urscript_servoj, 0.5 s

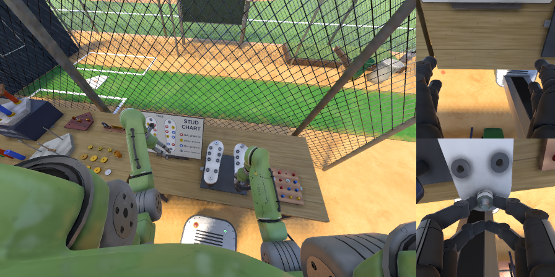R joints -13 -44 72 74 129 139 -124, 337 -125 194, -14 1 -99, -10 -100 0, 17, tips 19 -16 146, 18 16 147, -18 5 143, -18 -6 143. L joints 26 -33 80 67 63 -152 127, 397 351 286, 0 0 -100, 0 -100 0, 126, tips 18 74 147, 18 -74 147, -18 -74 147, -18 74 147. Torso joints 827. Base. Camera 102 13 922, 56 10 -82, 18 -98 0
servoj([-0.2349, -0.7727, 1.2480, 1.2895, 2.2579, 2.4288, -2.1556]) # right
rq_move(221) # right
set_thumb([0.019, -0.016, 0.146]) # right
set_index([0.018, 0.016, 0.147]) # right
set_middle([-0.018, 0.005, 0.143]) # right
set_ring([-0.018, -0.006, 0.143]) # right
servoj([0.4512, -0.5700, 1.4030, 1.1622, 1.1041, -2.6499, 2.2238]) # left
rq_move(0) # left
set_thumb([0.018, 0.074, 0.147]) # left
set_index([0.018, -0.074, 0.147]) # left
set_middle([-0.018, -0.074, 0.147]) # left
set_ring([-0.018, 0.074, 0.147]) # left
set_torso([0.827])
set_base([0.000, 0.000, 0.0000])

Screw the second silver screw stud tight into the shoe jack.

servoj([-0.1951, -0.7054, 1.0550, 1.4785, 2.3875, 2.3738, -1.1662]) # right
rq_move(253) # right
set_thumb([0.019, 0.006, 0.135]) # right
set_index([0.018, -0.017, 0.129]) # right
set_middle([-0.018, -0.015, 0.130]) # right
set_ring([-0.018, 0.015, 0.131]) # right
servoj([0.4509, -0.5630, 1.3882, 1.1730, 1.1108, -2.6579, 2.2309]) # left
set_torso([0.828])
set_base([0.000, 0.000, 0.0001])
